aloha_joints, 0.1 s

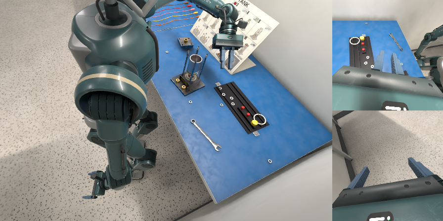R joints 1 24 -114 36 -79 43 -166, -183 -311 478, -82 -1 -57, -1 100 0, 110. L joints 89 53 -85 110 -54 49 -44, 440 58 1087, 3 -82 -57, -100 -4 0, 21. Torso joints 406. Base. Camera 165 -491 1568, 6 55 -84, 100 2 9
[1.561, 0.931, -1.477, 1.912, -0.946, 0.863, -0.762, 0.19, 0.018, 0.420, -1.988, 0.629, -1.378, 0.750, -2.897, 1.00, 0.406, 0.000, 0.000, 0.000]

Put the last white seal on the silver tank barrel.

[1.530, 0.809, -1.531, 1.796, -1.054, 0.754, -0.696, 0.19, 0.018, 0.420, -1.988, 0.628, -1.378, 0.750, -2.898, 1.00, 0.406, 0.000, 0.000, 0.000]
